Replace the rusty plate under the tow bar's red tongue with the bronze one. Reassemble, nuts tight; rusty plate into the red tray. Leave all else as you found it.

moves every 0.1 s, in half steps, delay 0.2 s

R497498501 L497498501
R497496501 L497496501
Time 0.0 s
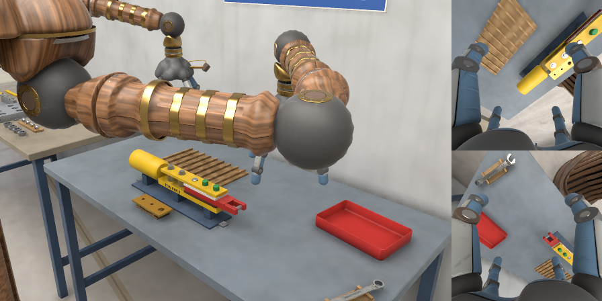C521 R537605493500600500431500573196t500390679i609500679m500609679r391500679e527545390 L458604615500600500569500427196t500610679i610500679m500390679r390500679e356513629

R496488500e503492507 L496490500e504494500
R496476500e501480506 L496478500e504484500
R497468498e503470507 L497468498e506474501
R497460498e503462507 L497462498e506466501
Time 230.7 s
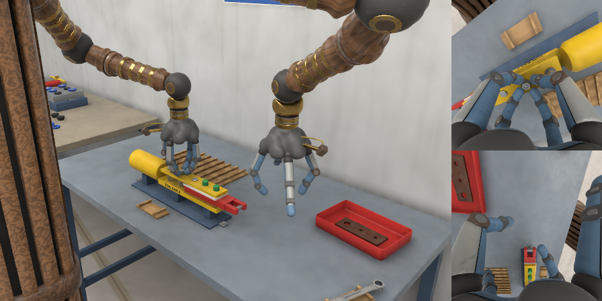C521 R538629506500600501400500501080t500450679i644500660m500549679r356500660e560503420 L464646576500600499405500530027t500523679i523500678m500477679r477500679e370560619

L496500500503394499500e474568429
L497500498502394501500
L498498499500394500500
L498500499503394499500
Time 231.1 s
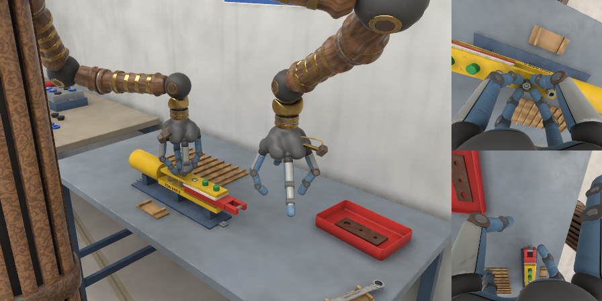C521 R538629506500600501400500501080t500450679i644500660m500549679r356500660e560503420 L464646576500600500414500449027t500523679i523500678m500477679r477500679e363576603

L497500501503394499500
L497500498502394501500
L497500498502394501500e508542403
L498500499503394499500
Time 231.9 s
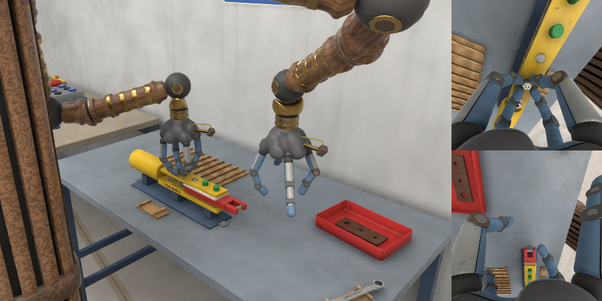C521 R538629506500600501400500501080t500450679i644500660m500549679r356500660e560503420 L464646576500600500549499413027t500523679i523500678m500477679r477500679e362594564

L497498501500396500500
L496498500501400498500
L496500500503430499500
L498500499500472500500
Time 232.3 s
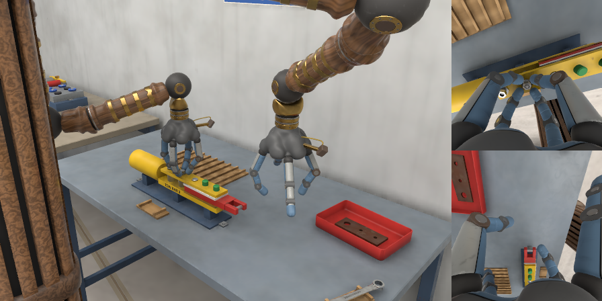C521 R538629506500600501400500501080t500450679i644500660m500549679r356500660e560503420 L464646576500600499597500476027t500523679i523500678m500477679r477500679e365597552

hold
hold
L496498500500504500500t500499500m500501500r501500500
L496498500500506500500t500495500i496500501m500505500r505500500
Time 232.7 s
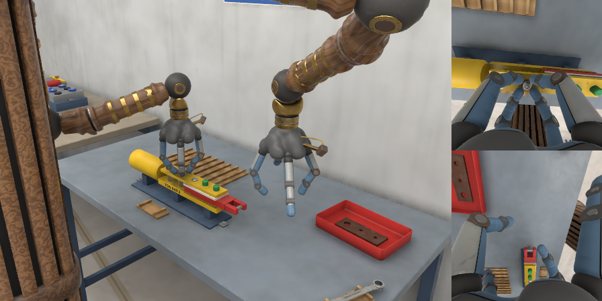C521 R538629506500600501400500501080t500450679i644500660m500549679r356500660e560503420 L464646576500600500600500508027t500523679i523500678m500477679r477500679e365597550

L496498500500506500500
L497498498500512500500t500495500i495500500m500506500r505500500
L497500498500546500500t500495500i494500500m500506500r505500500e504500500
L496500500500584500500t500501500i494500500m500503500r505500500
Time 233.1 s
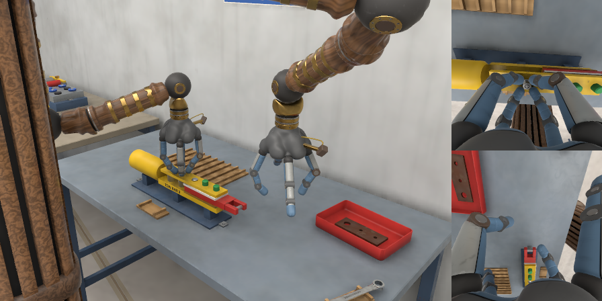C521 R538629506500600501400500501080t500450679i644500660m500549679r356500660e560503420 L464646576500600500600500504019t500519679i520500679m500481679r481500679e365597551

L497500501500600500500t500499499i499500499r501500499
L497500501500606500500t500494497i492501495m500508495r507499496e493494541
L497500501498608499500t500489495i486501491m500515491r514499492
L497500501498606499500t500487493i481501489m500519488r518499489
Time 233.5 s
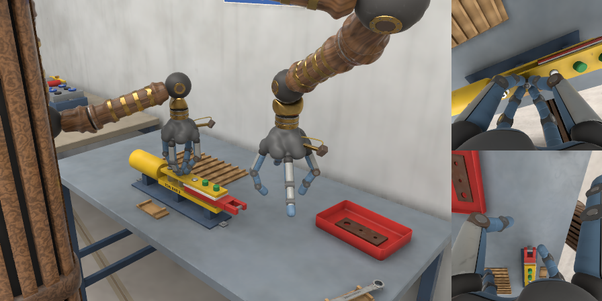C521 R538629506500600501400500501080t500450679i644500660m500549679r356500660e560503420 L464645576499600500588501453016t500519679i517499680m500483680r482501680e364597554

L496498500498606499500
L497498501498608499500i483502490r517498490
L497498501498606499500
L497498501498606499500m500518490
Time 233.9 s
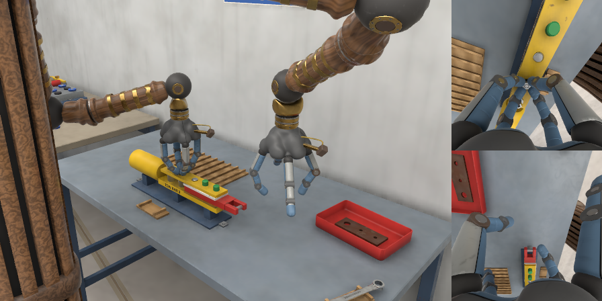C521 R538629506500600501400500501080t500450679i644500660m500549679r356500660e560503420 L464646576499600500524500403012t500516678i516498679m500484679r484502678e361593570

L497498501498606499500
L496498500498606499500
L496498500498608499500
L497498501498608499500
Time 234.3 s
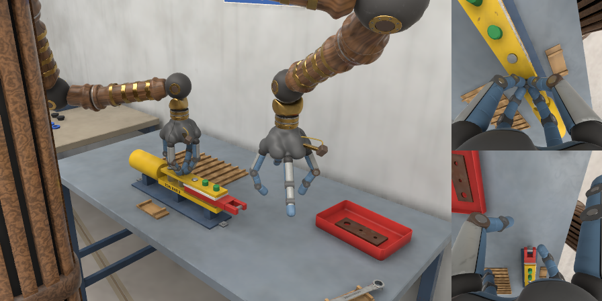C521 R538629506500600501400500501080t500450679i644500660m500549679r356500660e560503420 L464646576500600500445500416012t500516678i516498678m500485679r484502678e362582592

L497498501498606499500i483503490r517496490e532426587
L496498500499606502500
L496498500499606502500
L497498501498606499500
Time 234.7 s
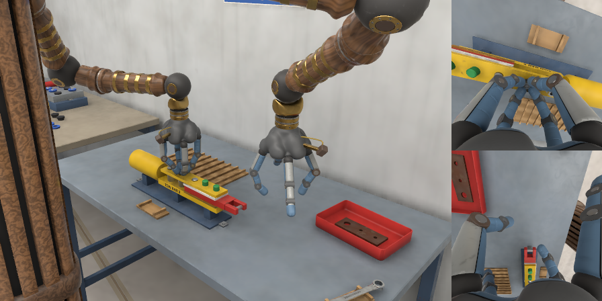C521 R538629506500600501400500501080t500450679i644500660m500549679r356500660e560503420 L464646576500600500401500484012t500516678i516498678m500485679r484502678e367567612

L496498500498608499500
L496498500500608500500
L497498501499606502500i483504490
L497498501499606502500e559420538
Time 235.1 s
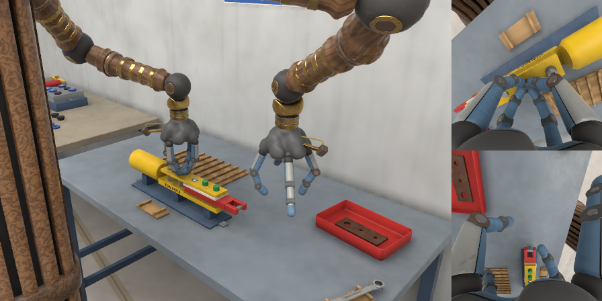C521 R538629506500600500400500501080t500450679i644500660m500549679r356500660e560503420 L464646576500600500421500562012t500516678i516498678m500484679r484501678e376551626

L497498501500606500500
L496498502500608500500i484506490r517495490
L496498502500608500500
L497498501500606500500i484507491m504517490r517493490
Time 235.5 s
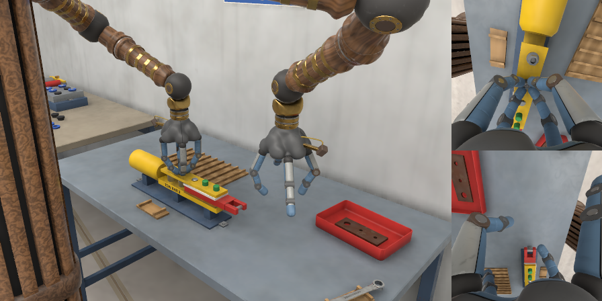C521 R538629506500600500400500501080t500450679i644500660m500549679r356500660e560503420 L464646576500600500502500600012t500516678i516497678m498485679r484502678e391530635

L497498501500606500500
L497498501500608500500e567428500
L497498501500608500500t500488493i485507491m509517490r517496490
L496500500500608500500t500489494i487504493m511515491r514497492
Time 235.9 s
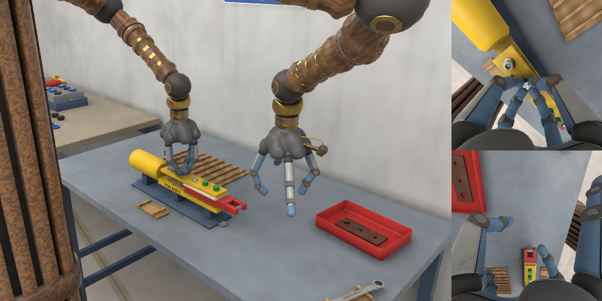C521 R538629506500600500400500501080t500450679i644500660m500549679r356500660e560503420 L464646576500600500567500574012t500516678i516498678m495485679r484500678e401519637

L494500501500608500500i484506491m512517490r514496492
L495504504499608502500t500492496i485509492m513515492r510495495
L498508503499608502500t500499499i491501495m499508495r507501496
L499510502500602500500t500497499i491500495m499509495r508501496
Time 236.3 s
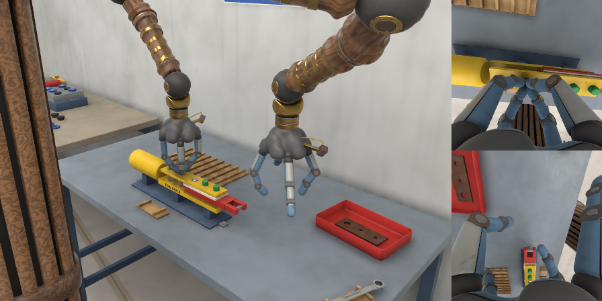C521 R538629506500600501400500501080t500450679i644500660m500549679r356500660e560503420 L464644576500600501600500500002t500510675i513499677m501489676r489499676e415503635

L499510502500566500500t500496498i491499495m499510494r509501495
Li489500494m501511494r511500494
L497510501t500495497i488501493m501512493r512499493
Lt500494496i487501492m501513492r513499492
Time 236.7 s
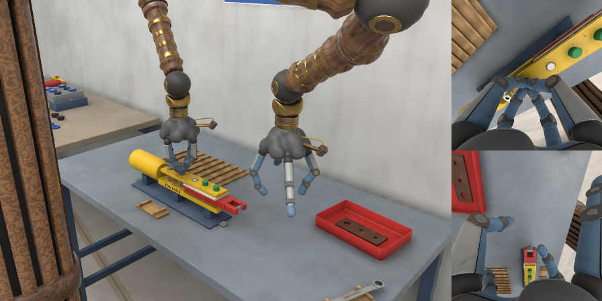C521 R538629506500600501400500501080t500450679i644500660m500549679r356500660e560503420 L464644576500600500576500435002t500511676i512499676m499489676r488501676e428492629

L497500501500500500500
hold
hold
hold
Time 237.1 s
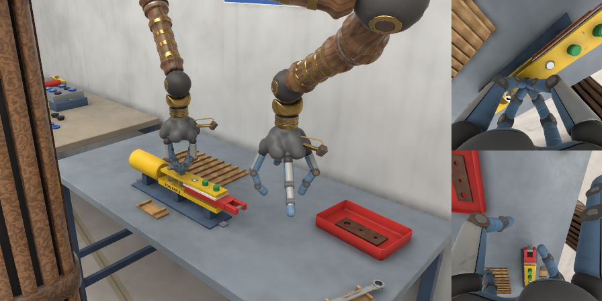C521 R538629506500600501400500501080t500450679i644500660m500549679r356500660e560503420 L464644576499600500576500434002t500511676i512499676m499490676r488501676e428492629

L496498500500500500500
hold
hold
hold
hold
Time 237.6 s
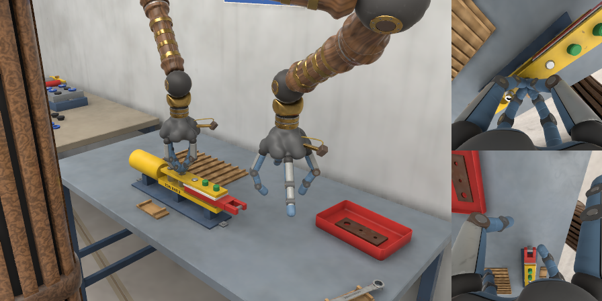C521 R538629506500600501400500501080t500450679i644500660m500549679r356500660e560503420 L464644576499600500575501434002t500511676i512500676m499490676r488501676e428491629

hold
Lt500494496
Lr512499492
Lt500495496
Lt500496497i489501493m501510493r511498493
Lt500502499i497501496m501501497r502499497
Lt500511503i509500501m501489502r491499502
Lt500515504i514500503m501483504r485499504
Lr486499504
Lt500506501
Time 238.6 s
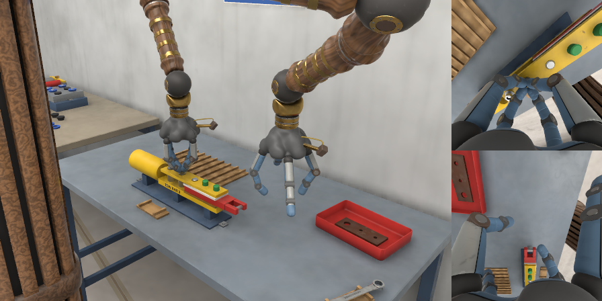C521 R538629506500600501400500501080t500450679i644500660m500549679r356500660e560503420 L464644576499600500576501434013t500518677i516500676m500485676r484500676e428491629

Lr497500500
Lm499500500r500500499
L497502501r501500500
L498506499
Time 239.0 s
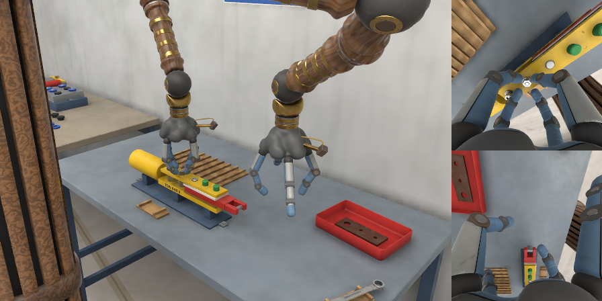C521 R538629506500600501400500501080t500450679i644500660m500549679r356500660e560503420 L464644576499600500576501434034t500527679i526500679m501473679r473500679e428491629

L498502499499498497500
L497488501
L497476501500488500500
L494476501500466500500e470506517
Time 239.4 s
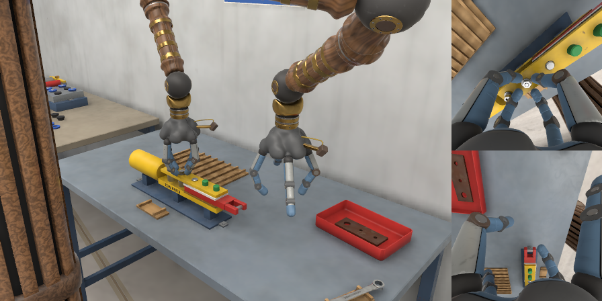C521 R538629506500600501400500501080t500450679i644500660m500549679r356500660e560503420 L464644576500600500576500435033t500527679i526500679m500474679r474500679e427492630

L493484503500442500500e433544533
L492492505500418500500e423560534
L490498505500404500500e433562523
L491500503501400498500
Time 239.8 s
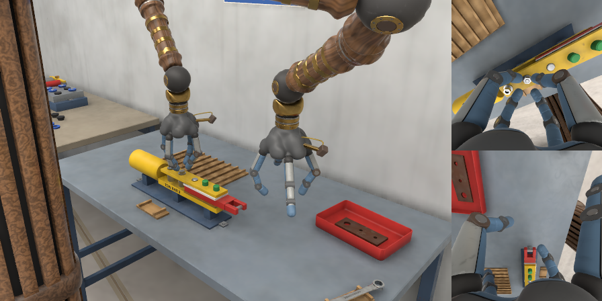C521 R539629506500600501400500501080t500450679i644500660m500549679r356500660e560503420 L464640576500600500590500456033t500527679i526500679m500474679r474500679e419495634

L492500505501398498500
L492500505500398500500
L492500505500398500500
L492500505500398500500
